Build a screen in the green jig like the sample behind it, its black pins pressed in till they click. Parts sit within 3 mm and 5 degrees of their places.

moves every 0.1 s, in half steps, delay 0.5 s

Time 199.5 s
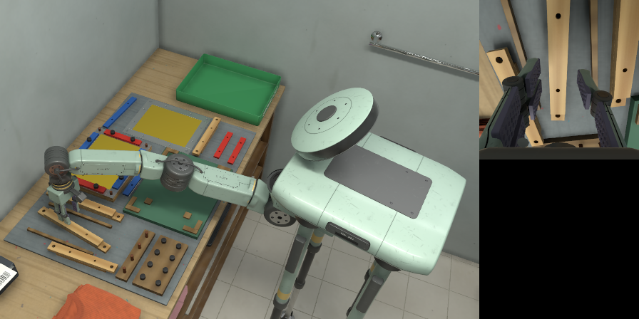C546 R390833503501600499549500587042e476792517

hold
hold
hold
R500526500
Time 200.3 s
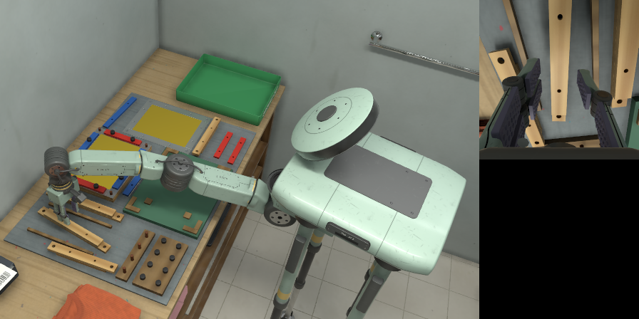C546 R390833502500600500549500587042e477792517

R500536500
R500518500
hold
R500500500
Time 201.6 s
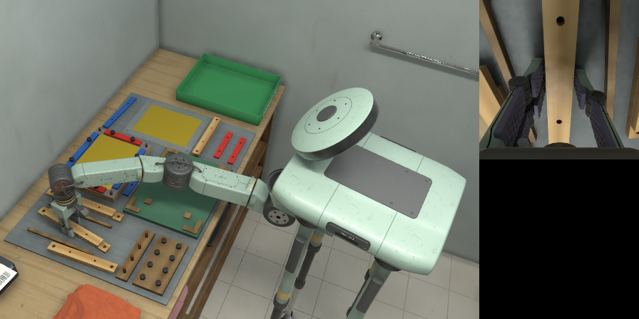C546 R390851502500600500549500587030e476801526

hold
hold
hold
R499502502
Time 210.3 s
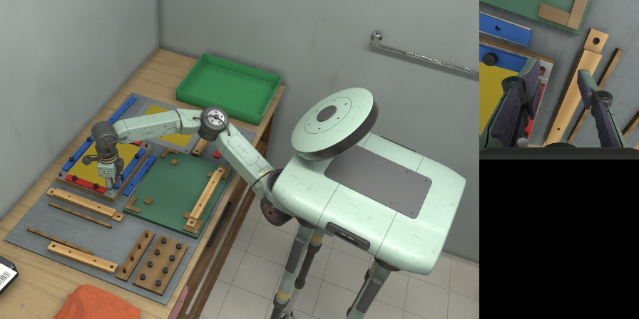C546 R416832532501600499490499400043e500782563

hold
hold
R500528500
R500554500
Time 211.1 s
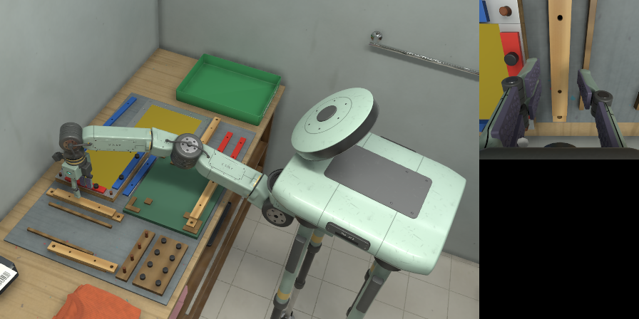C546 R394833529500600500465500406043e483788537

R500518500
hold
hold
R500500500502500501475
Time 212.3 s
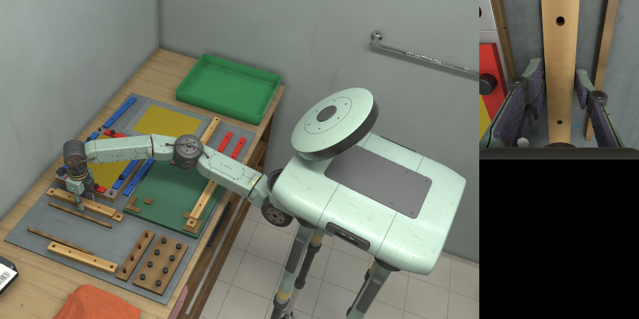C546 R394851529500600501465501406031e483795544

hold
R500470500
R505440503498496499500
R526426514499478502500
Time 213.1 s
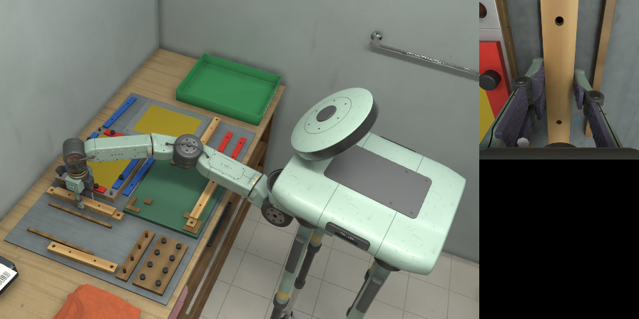C546 R394847529500600501465501406030e483794543

R574500544499434497500
R571500540499434497500
R571500538499434497500
R571500538500434500500
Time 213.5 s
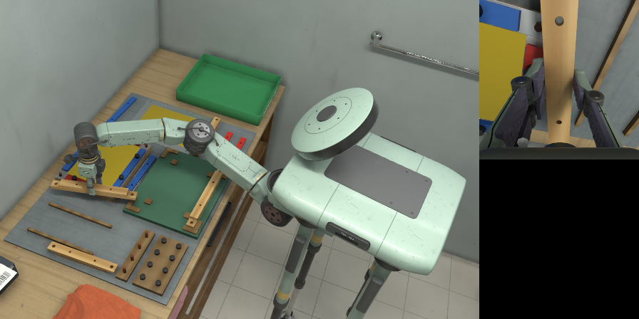C546 R405835535498600501496501400030e491786554

R571500540500434500500
R575500542499436497500
R578502544499438497500
R587508549501442498500
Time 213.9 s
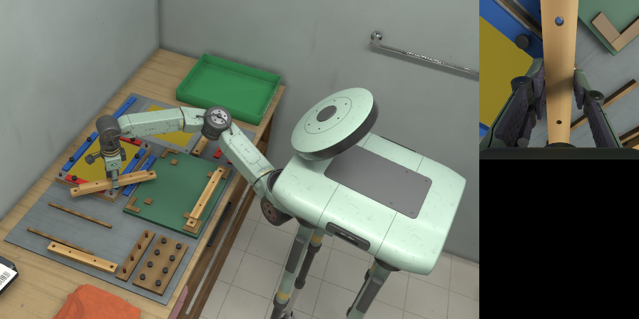C546 R421835544499600500542501409030e505784570

R589514550500452500500
R564532537498472499500
R533546520499490497500
R511534506
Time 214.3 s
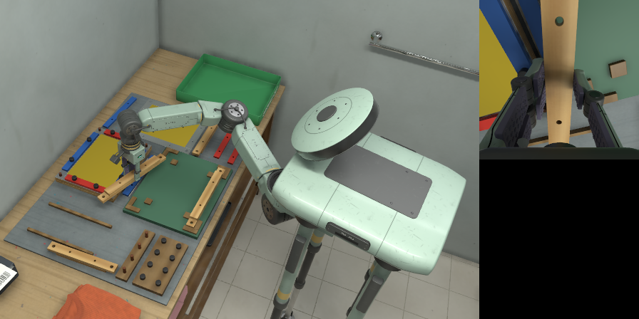C546 R436835553499600500580501440030e520785581

hold
hold
hold
R497500501498500490500
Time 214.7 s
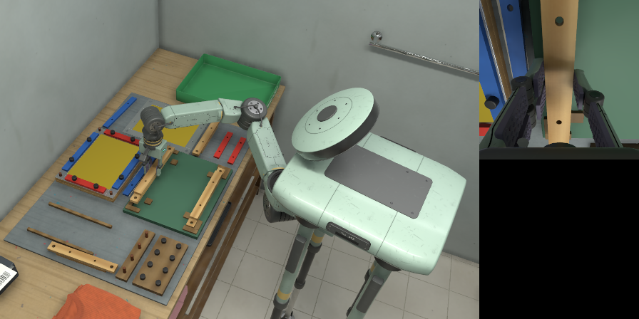C546 R452840561499600499594501465030e537789590

R495498502494500481500
R495496502494500477500
R496498503495500479500
R497504501499500486500
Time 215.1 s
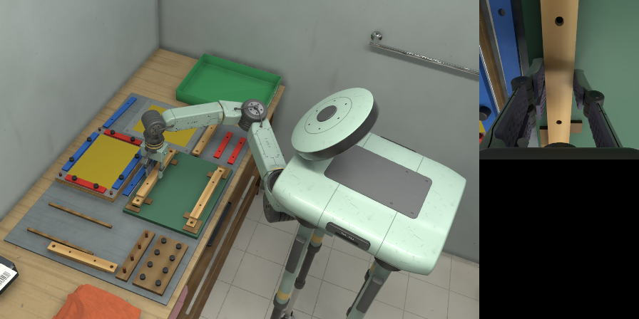C546 R453843562500600500594500465030e538791591

R500512500
R501508498500500500500
R499502497
R498502499497502501500
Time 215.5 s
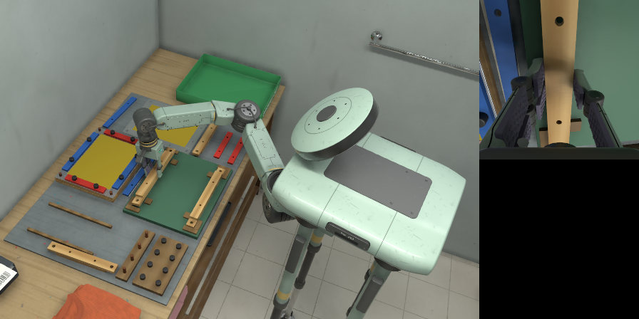C546 R452843562513599496593487465030e532791589

R499506502495500502500
hold
R499500502499500502500
R500500500504500509500
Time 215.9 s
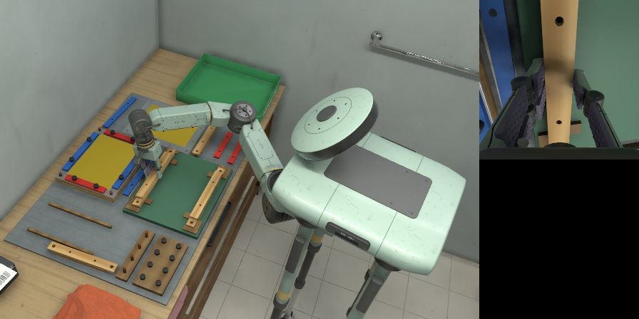C546 R452844562517598496592483465030e528791588

R503502499507500517500
R505504498508500523500
R505506498508500520500
R503508499504500514500
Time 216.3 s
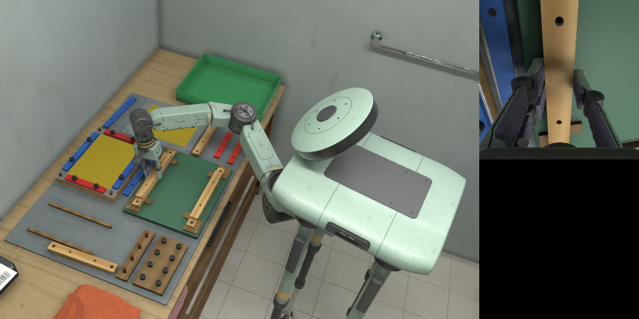C546 R452845562516598493592483466030e529792588

R501508498500500504500
R500506500
hold
hold
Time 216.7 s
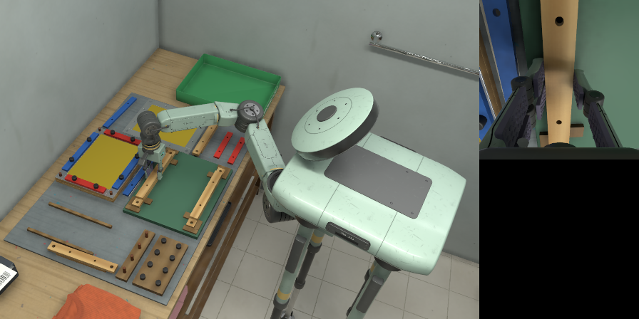C546 R452846562503600498594496465030e535792590

R500500500500500500500
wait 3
R500500500500500500510
hold
hold
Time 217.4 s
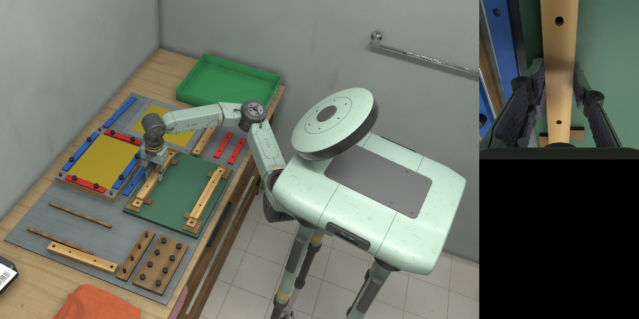C546 R452847562499600499594501465030e538792591

hold
R500490500
R502466501
R508444511
R527436535
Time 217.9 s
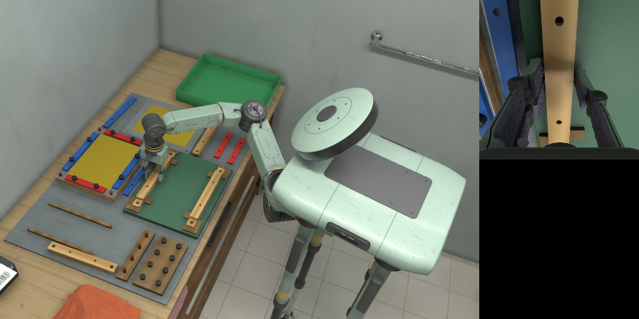C546 R452847562499600499594501465038e538792592

R544444562500500500503
R557470580
R565490591499500497500
R567500595
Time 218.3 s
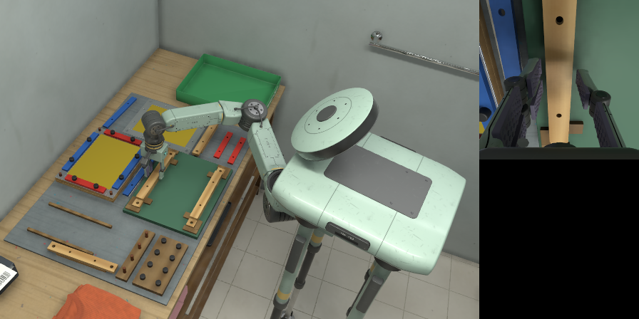C546 R453842562499600499594501465040e538791591

R569500596
R570502594
R566502592
R566502592
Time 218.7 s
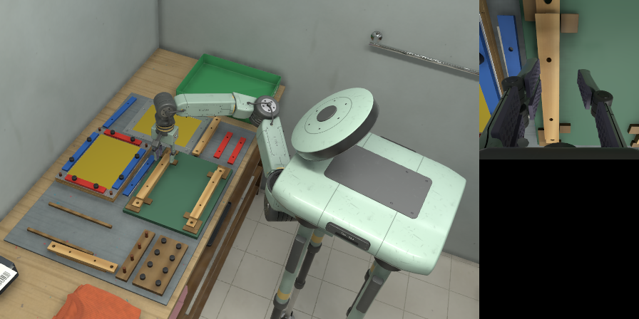C546 R463832576499600499594501465043e549787593

R566502592e557486492
R569502596503500499500e554478488
R565500591e543490491
R557502580
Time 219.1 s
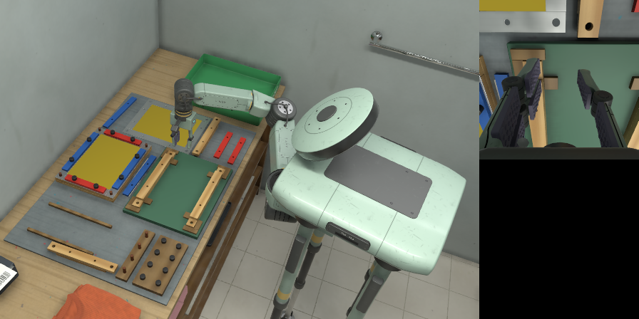C546 R478833596500600499594500465043e564790595

R541502558
R522500527
R505500507
hold
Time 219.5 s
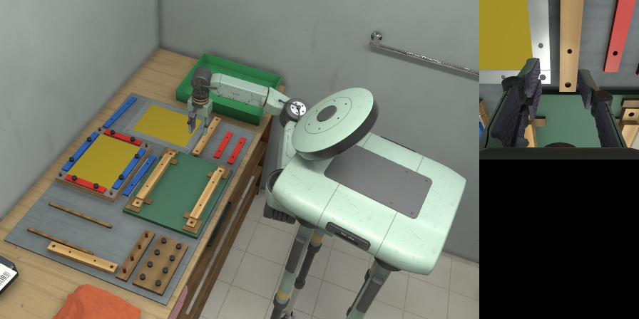C546 R492833616500600499594500465043e577788593

hold
hold
hold
R498498499
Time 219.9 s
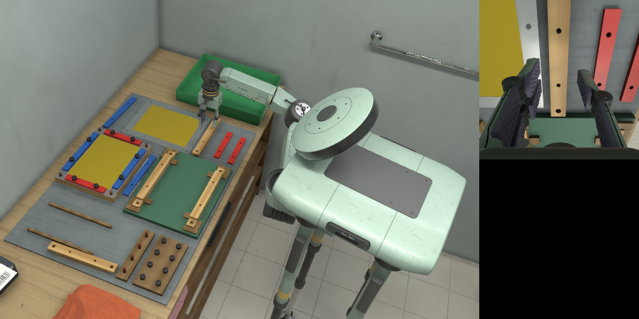C546 R499833626500600499594500465043e581789593

hold
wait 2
R499526497
R499554497
R498568499
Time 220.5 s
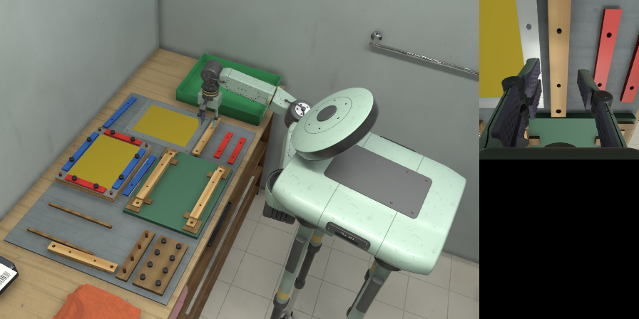C546 R499833626500600500594500465043e581789593

R500568500
R500552500
R500538500
R500518500
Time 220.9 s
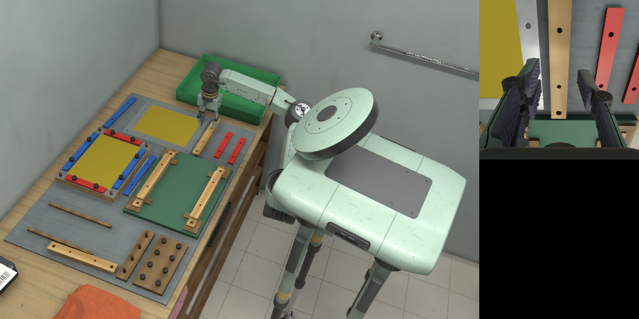C546 R499837626500600500594500465043e581790593

hold
hold
R500500500500500500475
hold
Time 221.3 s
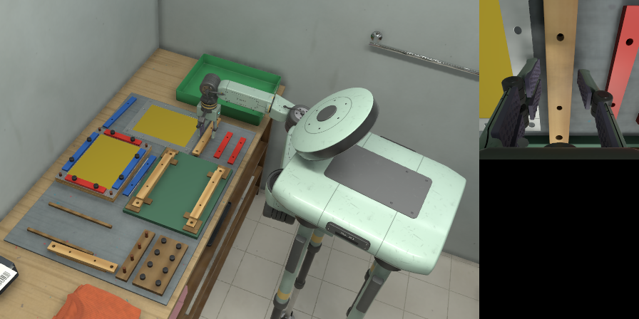C546 R499849626500600500594500465043e583797594

hold
hold
hold
hold
hold
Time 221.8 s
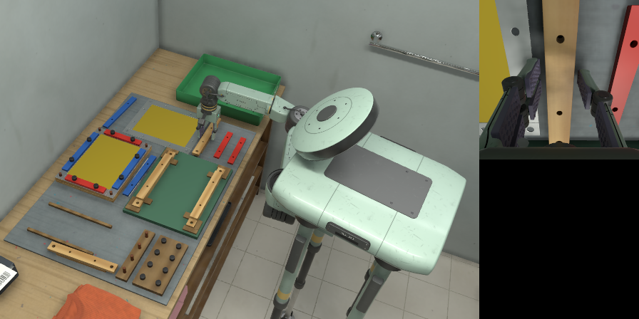C546 R499851626500600500594500465041e583798594

hold
R500468500
R500438496500504500500
R497426480500526500500
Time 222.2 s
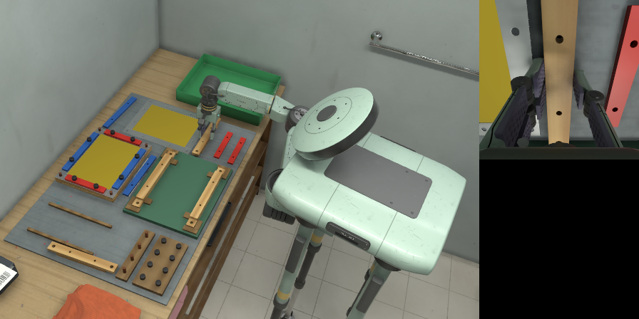C546 R499851626500600500594500465030e583798594

R491438461500548500500
R488460450500560500500
R487478443500566500500
R485492442498570499500
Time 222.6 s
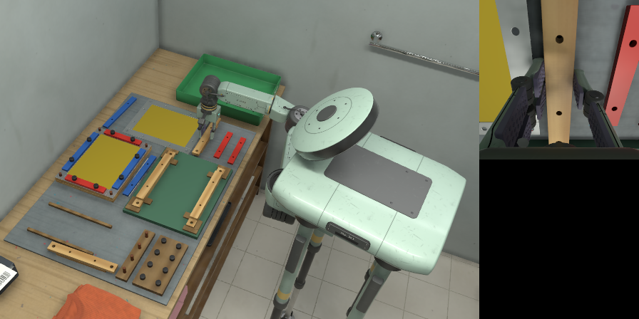C546 R499849626500600500594500465030e583797594

R486498445497570501500
R488500446499568502500
R488500446500568500500
R486500445500570500500
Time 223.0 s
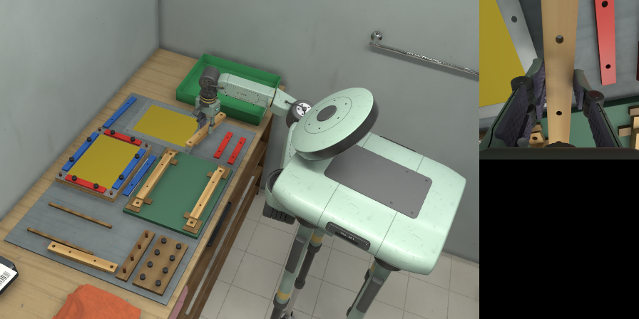C546 R497836619500600500579500439030e583788592

R485500442500570500500e493498501
R486500438499568502500e490500502
R485502435497566501500e489504503
R486512441498548499500e484516509
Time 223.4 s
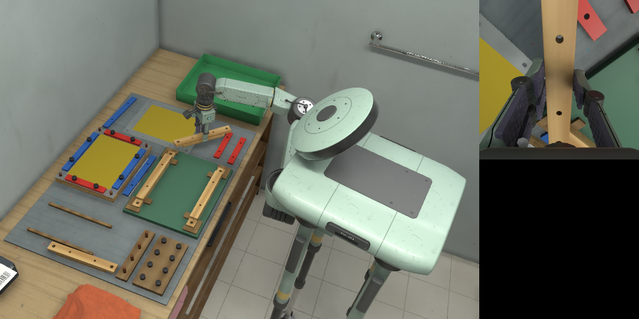C546 R494835607500600500540500408030e583783591

R488524450500528500500e485520510
R492520473500512500500
R499506493
hold
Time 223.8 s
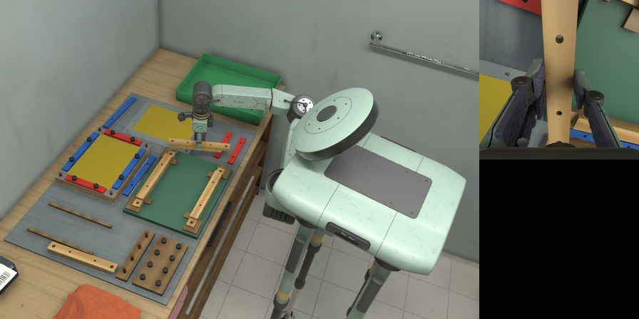C546 R491835594500600501489501401030e582780590

hold
hold
R500500500
R500502500495502502500
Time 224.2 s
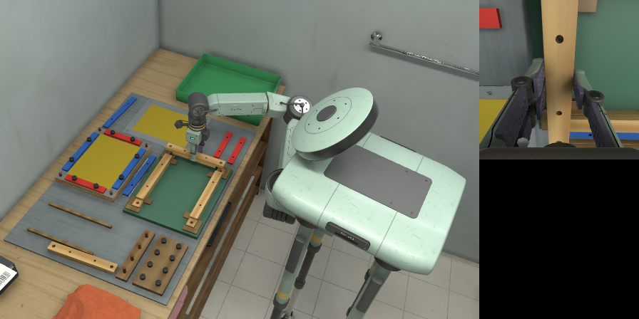C546 R489838584500600501466501406030e579783591

R501508503485502503500
R503512504478500504500
R504512505476500503500
R503512504481502501500
R502516501
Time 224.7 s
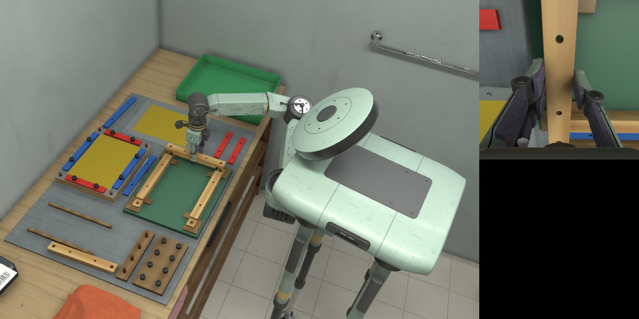C546 R489838584500600500465500406030e579783591

R498514499
R496508500
R495506502502500505500
R498510499504500509500
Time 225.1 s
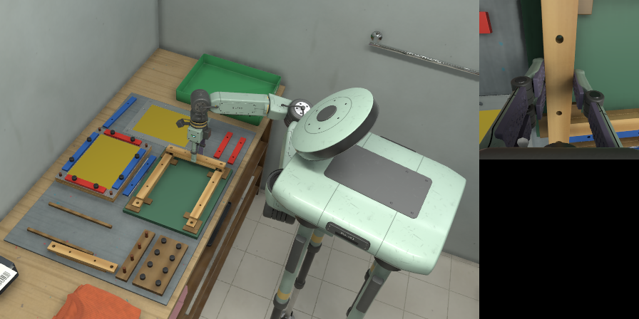C546 R489841585498599486465486407030e581789593

R503510499504500509500
R504510502
R502512501506498501500
R500512500515498497500
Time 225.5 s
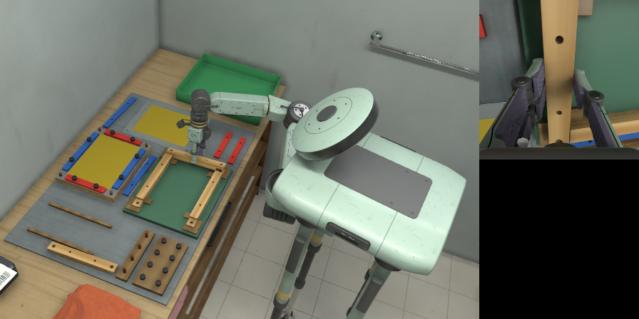C546 R489843585498598482464483408030e580791594

R500512496522500493500
R499506493522502489500
R498508495516500491500
R499510497
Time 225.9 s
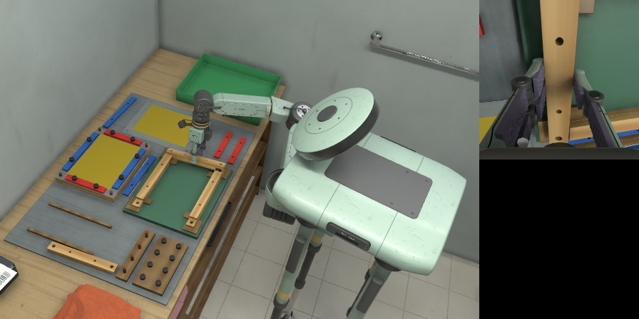C546 R489843585494598483465482408030e583792593

R500510500
R500506500
hold
hold
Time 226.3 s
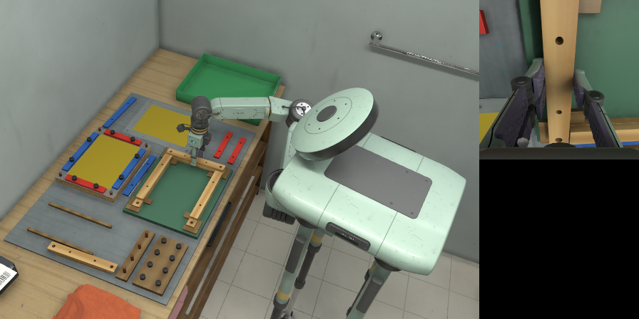C546 R489845584497600497464496407030e581787592

R500500500500500500500
hold
hold
hold
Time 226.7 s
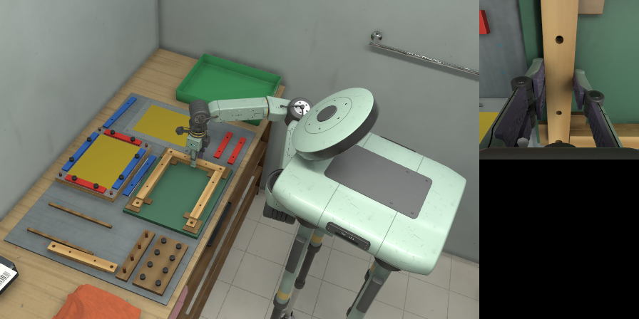C546 R489846584498600501465500406030e580786592

R500500500500500500510
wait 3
R498490499498500499500
R498462499
R489440487498500499500
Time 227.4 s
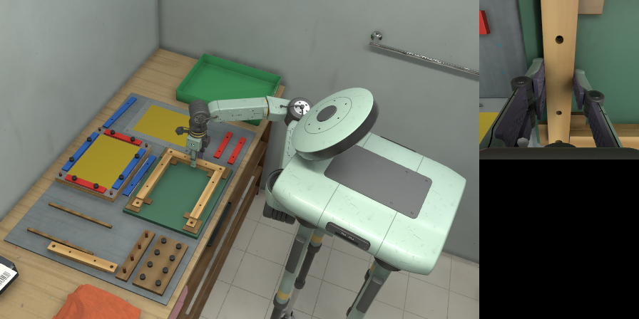C546 R489846584498600501465500406031e580786592

R468434458
R446450431500500500503
R433474412e410500507
R428492405e399514507
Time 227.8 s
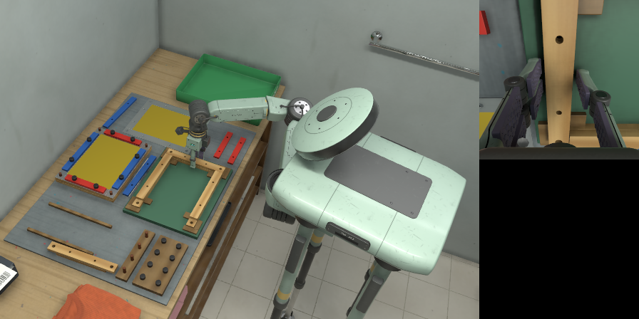C546 R489846584499600501465500406040e580786592

R424502400498498499500
R424502400
R426500401e394494478
R426500404e391518478
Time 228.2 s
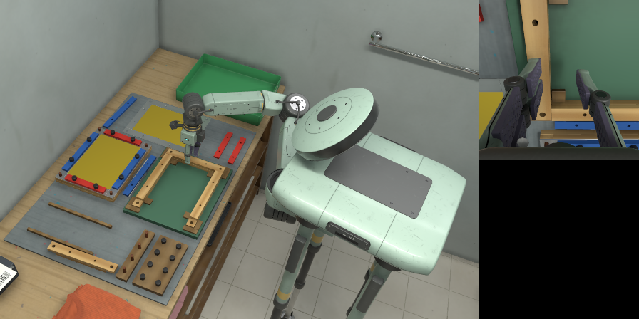C546 R483833576499600500465500406040e572779591

R426502401e389518470
R426502401e396504458
R426500401499498502500
R426502404
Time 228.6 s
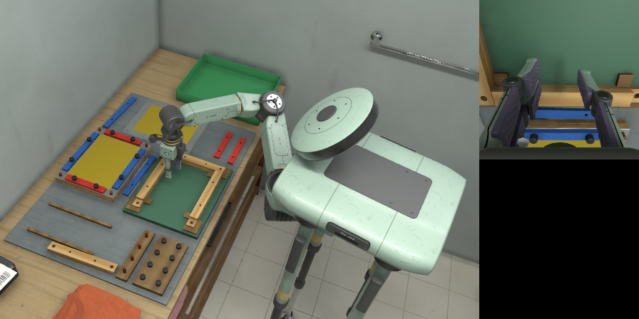C546 R467832555500600500465500406043e550779590

R425502403
R425500403
R425500403502498501500
R423500402
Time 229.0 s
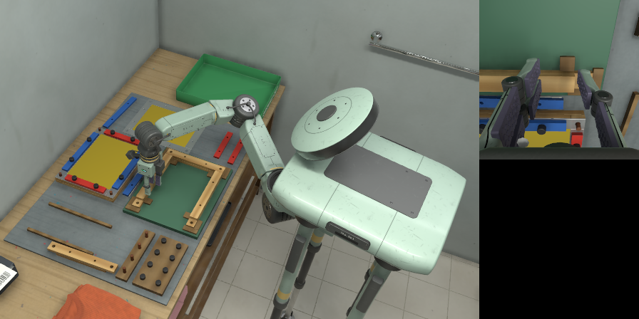C546 R451832534500600500465500406043e526781583

R425502403499498502500
R425502403
R423502402
R426500406
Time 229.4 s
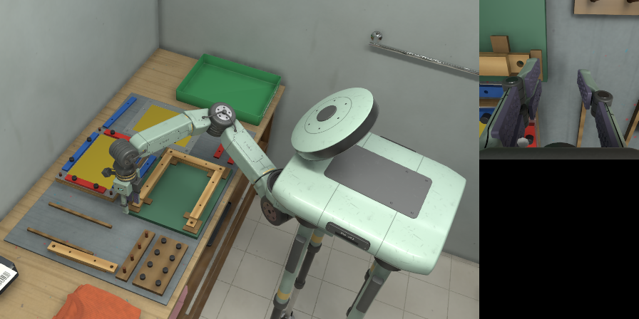C546 R435833513500600500466500406043e506780568

R435500418
R451500440
R473500470
hold
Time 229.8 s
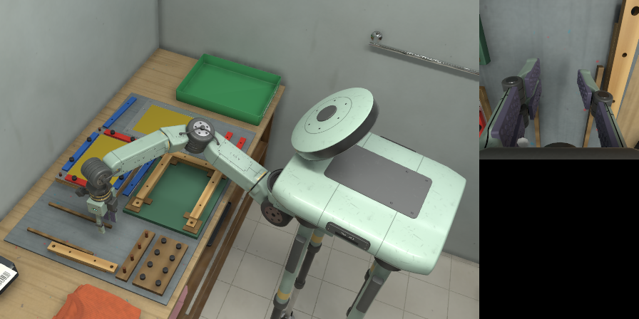C546 R419833492501600500467500405043e489782547

hold
hold
hold
hold
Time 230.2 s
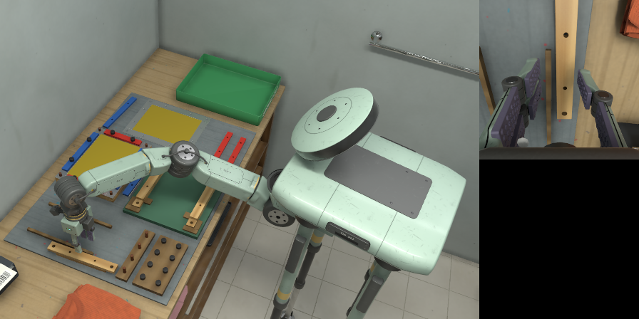C546 R405833474501600500467500405043e479785523

R501500503
hold
R499500502
hold
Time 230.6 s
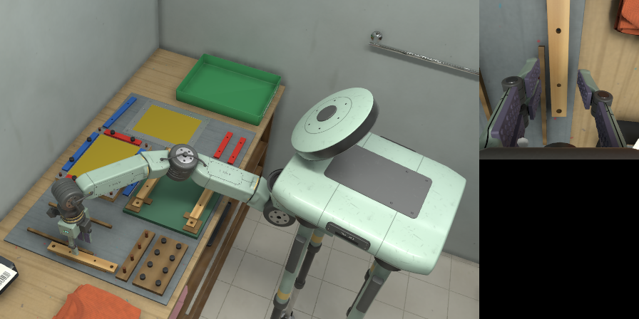C546 R404833473500600500467500405043e479785522

hold
R500526500500498500500
R497552501
R497564501
R500560500
